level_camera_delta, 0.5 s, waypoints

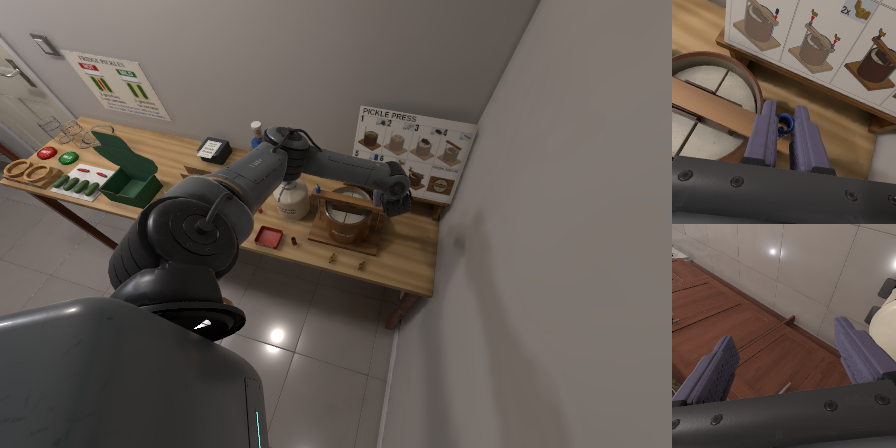R -145 954 -278, -64 77 -7, 76 64 11, 94. L 166 748 605, 1 70 71, 100 0 -1, 17. Base. Head 75 57. Camera 1803, 0 84 54, 100 0 0

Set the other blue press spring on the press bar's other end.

R500500500 L500512501500500500483 B500500500 E499500
